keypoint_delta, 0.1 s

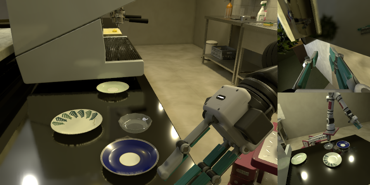R 59 239 260, -71 63 -32, 67 75 -2, 35. Camera 416, 0 38 92, 100 0 0

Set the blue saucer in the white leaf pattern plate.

R492516506490495533480490521
